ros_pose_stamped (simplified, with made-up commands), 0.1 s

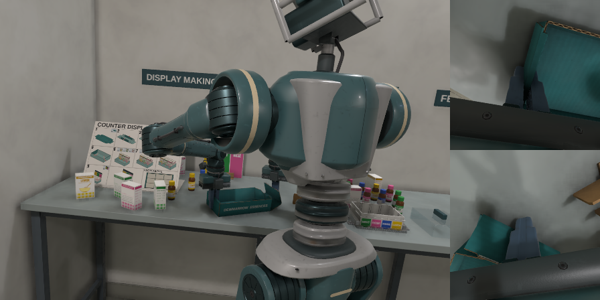R 468 -217 35, 0 -6 -100, -74 -68 4, 0. L 467 65 23, 0 0 -100, -1 -100 0, 6. Base. Camera -551 519 482, 88 -42 -21, -42 -91 7
right_pose: {position: {x: 0.4684, y: -0.2167, z: 0.0349}, orientation: {x: 0.915, y: -0.402, z: 0.012, w: 0.028}}
right_gripper: {position: 0.0000}
left_pose: {position: {x: 0.4674, y: 0.0648, z: 0.0231}, orientation: {x: -1.000, y: 0.005, z: 0.002, w: 0.001}}
left_gripper: {position: 0.0061}
base: {forward: 0.0000, left: 0.0000, turn_left: 0.000}

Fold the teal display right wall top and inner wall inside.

right_pose: {position: {x: 0.4675, y: -0.1997, z: 0.0469}, orientation: {x: 0.955, y: -0.296, z: 0.004, w: 0.014}}
left_pose: {position: {x: 0.4665, y: 0.0610, z: 0.0207}, orientation: {x: -1.000, y: 0.004, z: 0.002, w: -0.004}}
left_gripper: {position: 0.0064}
base: {forward: -0.0001, left: -0.0002, turn_left: 0.000}
